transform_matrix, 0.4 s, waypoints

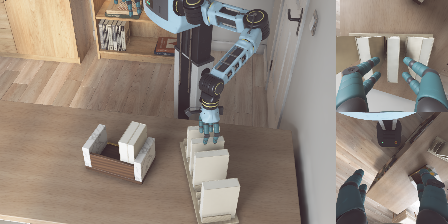R 282 45 507, 0 0 -100, 0 100 0, 112, tips 19 -66 131, 19 66 131, -19 66 131, -19 -66 131. L 266 608 215, 4 8 -100, -42 -90 -9, 48, tips 19 32 131, 19 -32 131, -19 -33 131, -19 32 131. Base. Camera 1015 1473 1299, -42 -64 -65, -84 55 0
right matrix: -1.000 0.000 -0.002 0.282 0.000 1.000 -0.002 0.045 0.002 -0.002 -1.000 0.507; gripper: 0.112; thumb: 0.019 -0.066 0.131; index: 0.019 0.066 0.131; middle: -0.019 0.066 0.131; ring: -0.019 -0.066 0.131
left matrix: 0.906 -0.421 0.041 0.266 -0.423 -0.903 0.078 0.608 0.004 -0.088 -0.996 0.215; gripper: 0.048; thumb: 0.019 0.032 0.131; index: 0.019 -0.032 0.131; middle: -0.019 -0.033 0.131; ring: -0.019 0.032 0.131
base: 0.000 0.000 0.000

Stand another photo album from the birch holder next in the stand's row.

right matrix: -1.000 0.000 -0.002 0.282 0.000 1.000 -0.002 0.046 0.002 -0.002 -1.000 0.507
left matrix: 0.906 -0.420 0.040 0.266 -0.422 -0.903 0.078 0.606 0.003 -0.088 -0.996 0.183; gripper: 0.049; thumb: 0.019 0.032 0.132; index: 0.019 -0.033 0.131; ring: -0.019 0.033 0.131
